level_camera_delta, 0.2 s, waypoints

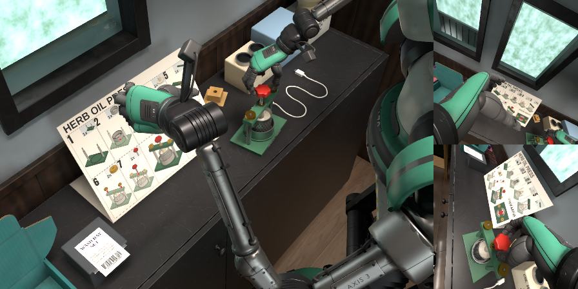R 132 967 1069, 0 100 0, -98 0 -18, 39, tips 16 19 124, 24 75 126, 6 73 125, -10 40 66, -21 39 59. L -98 606 662, 15 55 82, 99 -6 -14, 96, tips 15 12 123, 21 -106 124, 4 -106 125, -13 -107 122, -28 -104 102. Base. Camera 1150, 0 75 66, 100 0 0

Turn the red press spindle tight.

R500500499500496500483t500512498i499493499m500494498r500500497l501500497 L500500500 B500500500
